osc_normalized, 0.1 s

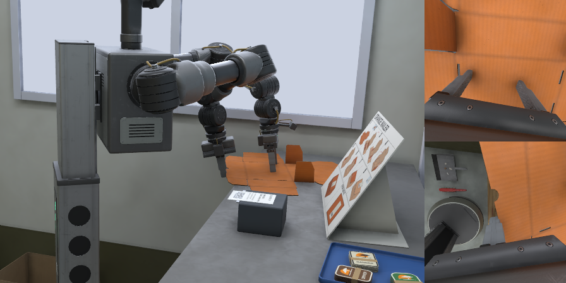R 386 78 2, 23 -4 -97, 91 -34 23, 0. L 588 101 16, 15 -8 -99, -48 -88 0, 97. Base. Camera -254 -1545 500, 34 92 -22, 94 -33 4

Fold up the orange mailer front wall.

[0.008, -0.006, 0.042, 0.003, 0.024, 0.004, 1.00, 0.000, 0.000, 0.000, 0.000, 0.000, 0.000, -0.75, 0.000, 0.000, 0.000]
